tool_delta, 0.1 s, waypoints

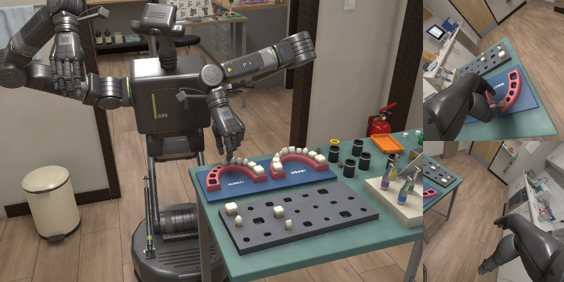R -374 330 972, 0 100 0, 15 0 -99, 96, tips 15 -12 123, 21 106 124, 4 106 125, -13 107 122, -28 104 102. L 19 542 933, 0 100 0, -47 0 88, 16, tips 15 -25 124, 15 -68 125, 7 -44 66, -10 -41 59, -22 -41 53. Base. Camera 617, -2 47 88, 100 4 0

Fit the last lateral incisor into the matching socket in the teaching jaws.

R500501500500500500500t500500500r500500500 L497445488500500497501t500501500i500499500m499500505r500501504l500501504 B500500500
